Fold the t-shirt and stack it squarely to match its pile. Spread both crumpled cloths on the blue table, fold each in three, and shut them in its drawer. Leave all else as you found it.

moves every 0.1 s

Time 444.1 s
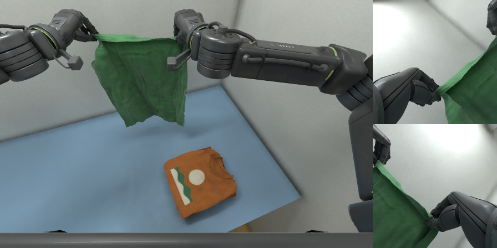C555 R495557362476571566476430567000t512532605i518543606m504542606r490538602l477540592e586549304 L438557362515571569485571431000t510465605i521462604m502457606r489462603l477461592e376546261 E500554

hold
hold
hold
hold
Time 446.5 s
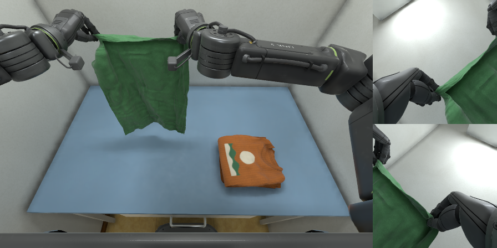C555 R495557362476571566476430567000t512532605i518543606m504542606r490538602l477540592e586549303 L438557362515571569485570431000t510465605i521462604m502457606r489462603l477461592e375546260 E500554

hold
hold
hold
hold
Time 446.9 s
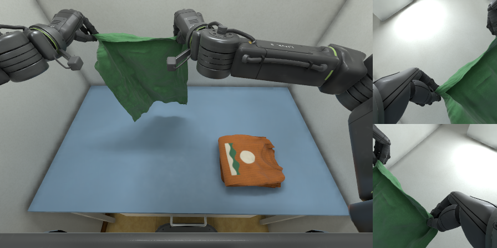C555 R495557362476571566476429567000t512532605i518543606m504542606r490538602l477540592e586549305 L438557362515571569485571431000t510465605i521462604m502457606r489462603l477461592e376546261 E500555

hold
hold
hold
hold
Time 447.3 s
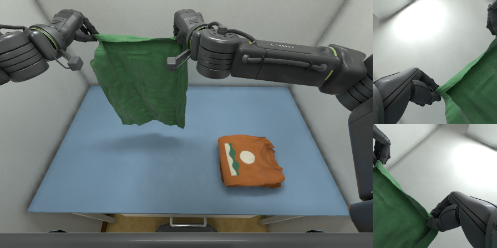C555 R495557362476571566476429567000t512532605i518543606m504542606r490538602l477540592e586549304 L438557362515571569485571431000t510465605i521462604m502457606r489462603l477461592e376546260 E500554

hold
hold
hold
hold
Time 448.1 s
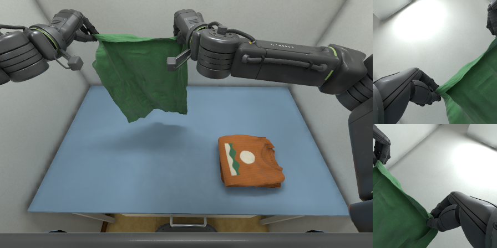C555 R495557362476571566476429567000t512532605i518543606m504542606r490538602l477540592e586549304 L438557362515571569485571431000t510465605i521462604m502457606r489462603l477461592e376546260 E500554

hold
R503499502 L503499502
R505499505 L505499505
R508500510 L508499510
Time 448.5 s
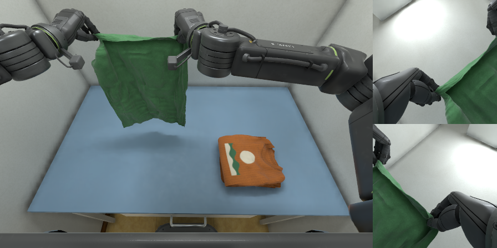C555 R495557363476571566476429567000t512532605i518543606m504542606r490538602l477540592e586549304 L439557363515571569485571431000t510465605i521462604m502457606r489462603l477461592e376546261 E500554

R511500514 L510499515
R514500520 L513499520
R516499524 L515500524
R516500527 L516500527
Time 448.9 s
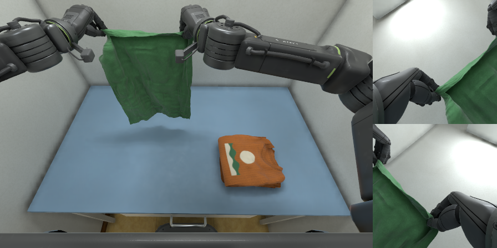C555 R498557369476571566476430567000t512532605i518543606m504542606r490538602l477540592e588550303 L442557369515571569485571431000t510465605i521462604m502457606r489462603l477461592e379545268 E500554

R516500529e503500498 L516500530
R516500531e502499499 L515500531
R515500532e498499501 L514500532
R513500532e496500502 L512500532
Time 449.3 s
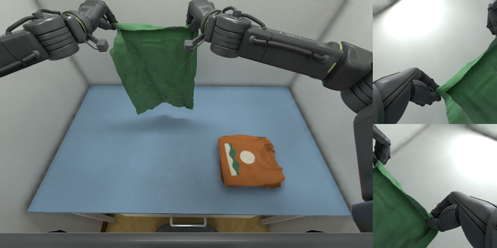C555 R503557380476571566476430567000t512532605i518543606m504542606r490538602l477540592e589550303 L447558380515571569485571431000t510465605i521462604m502457606r489462603l477461592e384545277 E500554

R510501532e491499504 L510500532
R508501532 L508501532
R505502532 L506502532
R504504533 L503504532e521500523
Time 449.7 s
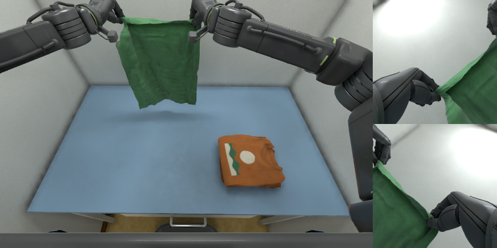C555 R506558391476571566476430567000t512532605i518543606m504542606r490538602l477540592e586549304 L449558391515571569485571431000t510465605i521462604m502457606r489462603l477461592e390544285 E500555

R502508533 L502508532e522501523
R501513533 L501513533
R501519532 L501518533
R501523531 L500522532
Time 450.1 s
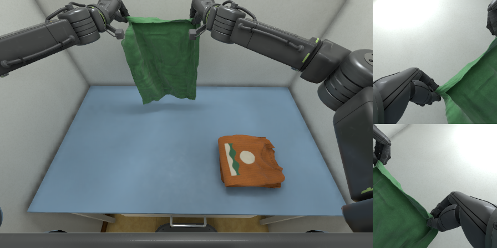C555 R506563402476571566476430567000t512532605i518543606m504542606r490538602l477540592e580551307 L449563402515571569485571431000t510465605i521462604m502457606r489462603l477461592e397545292 E500554

R501525530 L500525529
R501524526 L500523525
R500521521 L500521521
R501516516 L501516516
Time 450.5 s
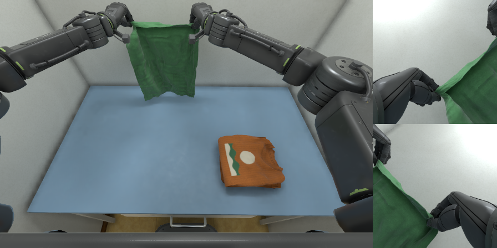C555 R506571411476571566476430567000t512532605i518543606m504542606r490538602l477540592e572556308 L449570411515571569485571431000t510465605i521462604m502457606r489462603l477461592e404551297 E500554

R501512511 L501512511
R501507506 L501507506
hold
L501500500500499500500
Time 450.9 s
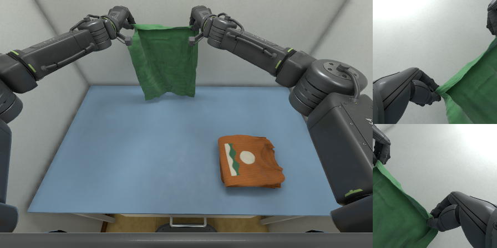C555 R506573413476571566476430567000t512532605i518543606m504542606r490538602l477540592e569557309 L449573413515571569485571431000t510465605i521462604m502457606r489462603l477461592e407553299 E500554

hold
hold
hold
L500499498
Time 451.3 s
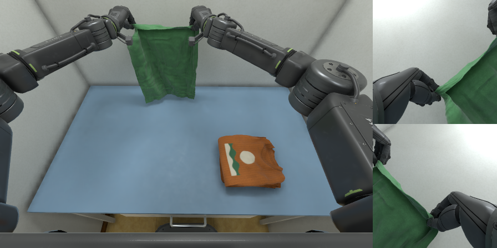C555 R506573414476571566476429567000t512532605i518543606m504542606r490538602l477540592e569558309 L449573414515571569485571431000t510465605i521462604m502457606r489462603l477461592e407553299 E500554

hold
hold
hold
hold
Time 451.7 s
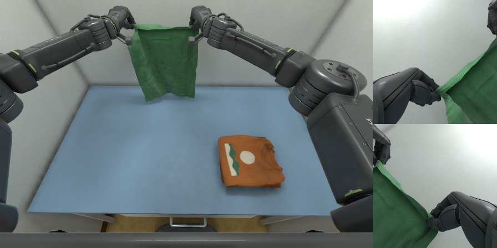C555 R506573414476571566476429567000t512532605i518543606m504542606r490538602l477540592e569558309 L449573414515571569485571431000t510465605i521462604m502457606r489462603l477461592e407553299 E500554

hold
hold
hold
hold
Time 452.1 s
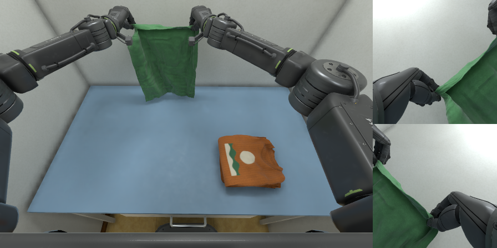C555 R506573414476571566476429567000t512532605i518543606m504542606r490538602l477540592e569558309 L449573414515571569485571431000t510465605i521462604m502457606r489462603l477461592e407553299 E500554

hold
hold
hold
hold
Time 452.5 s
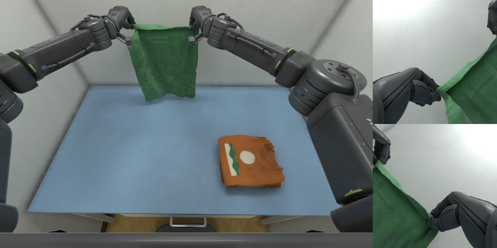C555 R506573414476571566476429567000t512532605i518543606m504542606r490538602l477540592e569558309 L449573414515571569485571431000t510465605i521462604m502457606r489462603l477461592e407553299 E500554

hold
hold
hold
hold
hold
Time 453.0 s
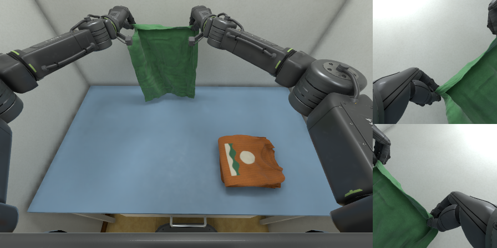C555 R506573414476571566476429567000t512532605i518543606m504542606r490538602l477540592e569558309 L449573414515571569485571431000t510465605i521462604m502457606r489462603l477461592e407553299 E500554

hold
hold
R501501497 L501501497
R501503495 L501503495
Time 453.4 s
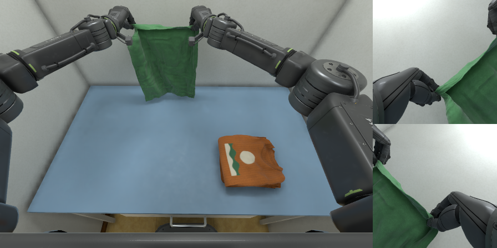C555 R506573414476571566476429567000t512532605i518543606m504542606r490538602l477540592e569558309 L449573414515571569485571431000t510465605i521462604m502457606r489462603l477461592e407553299 E500554

R501506492 L501506492
R501508490 L501508490
R501511489 L500510489
R501512488e506510497 L500511488
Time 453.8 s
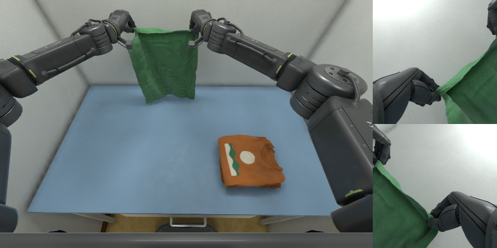C555 R506575412476571566476429567000t512532605i518543606m504542606r490538602l477540592e571560308 L449575412515571569485571431000t510465605i521462604m502457606r489462603l477461592e405556298 E500554

R501514486e507510497 L499513486
R501515484500500501500 L500515484
R501517482 L500517482
R501518481 L500518481
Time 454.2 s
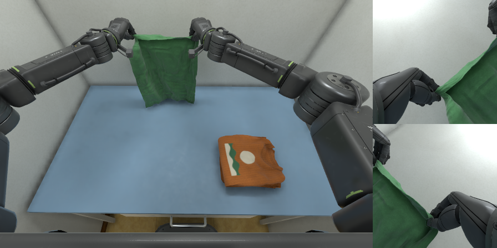C555 R506581407476571566476429567000t512532605i518543606m504542606r490538602l477540592e574564307 L449580407515571569485571431000t510465605i521461604m502457606r489462603l477461592e402560295 E500554

R501520480 L501520479
R501521478 L500521478e491517489
R501523476 L501523476e490517487
R500524474 L500525474e489517485
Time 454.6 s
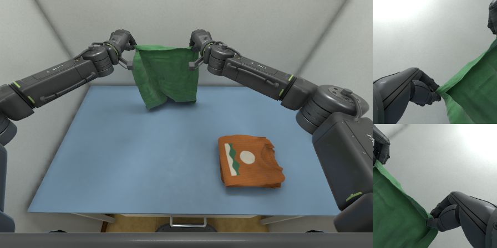C555 R506588401476571567476429567000t512532605i518543606m504542606r490538602l477540592e578570304 L449587401514571569485571431000t510465605i521461604m502457606r489462603l477461592e398565291 E500554

R501527472 L501526472e490518485
R501528471 L500528471e490519484
R501529470 L500529470e491519484
R501529469 L500529470
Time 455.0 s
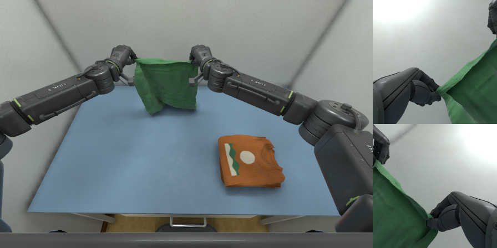C555 R506596392476571567476429567000t512532605i518543606m504542606r490538602l477540592e582578300 L449596392515571569485571431000t510465605i521461604m502457606r489462603l477461592e394571285 E500554

R500530469 L501529469
R501530469 L501529469
R500530469e507521485 L501530469
R500530469e507519485 L500530469
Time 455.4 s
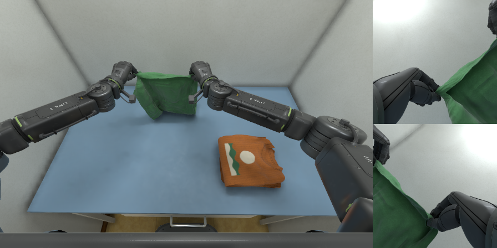C555 R506606383476571567476429567000t512532605i518543606m504542606r490538602l477540592e585585295 L449606382515571569485571431000t510465605i521461604m502457606r489462603l477461592e391577279 E500554

R500529469 L500530469
R500530469 L500529469
R501529468 L500528469
R501529468 L501529468e495512482
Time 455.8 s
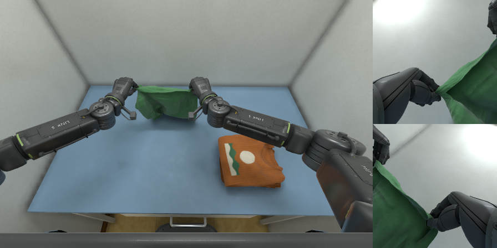C555 R506616373476571567476429567000t512532605i518543606m504542606r490538602l477540592e587592290 L449616373515571569485571431000t510465605i521461604m502457606r489462603l477461592e389582273 E500554

R501529468 L500528468e496511483
R500528468 L500528468e496510484
R500528468 L500528468e497511483
R500528468 L501528468e497510484
